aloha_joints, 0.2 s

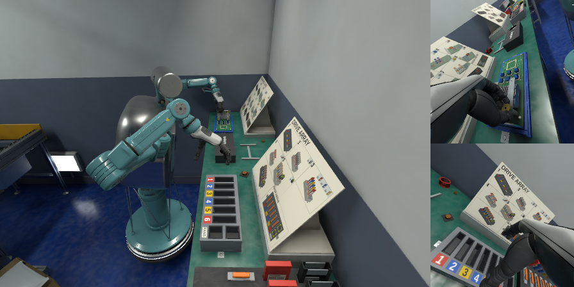R joints 84 119 -22 134 106 -88 47, 339 -419 241, 0 0 -100, 94 -35 0, 96, tips 15 -12 123, 21 106 124, 4 106 125. L joints 130 78 -113 79 129 -75 -69, 523 459 63, -1 0 -100, -44 90 0, 14, tips 15 -32 125, 24 -61 126, 6 -62 125. Torso joints 135. Base. Camera 255 -1069 701, 13 85 -52, 99 -17 -3
[2.271, 1.362, -1.965, 1.373, 2.249, -1.317, -1.198, 0.15, 0.015, -0.032, 0.125, 0.024, -0.061, 0.126, 0.006, -0.062, 0.125, 1.474, 2.072, -0.376, 2.341, 1.848, -1.542, 0.813, 1.00, 0.015, -0.012, 0.123, 0.021, 0.106, 0.124, 0.004, 0.106, 0.125, 0.135, 0.000, 0.000, 0.000]

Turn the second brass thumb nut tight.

[2.293, 1.416, -1.958, 1.456, 2.178, -1.243, -1.032, 0.16, 0.015, -0.031, 0.125, 0.024, -0.062, 0.126, 0.006, -0.063, 0.125, 1.477, 2.073, -0.377, 2.341, 1.849, -1.542, 0.812, 1.00, 0.015, -0.012, 0.123, 0.021, 0.106, 0.124, 0.004, 0.106, 0.125, 0.135, 0.000, 0.000, 0.000]
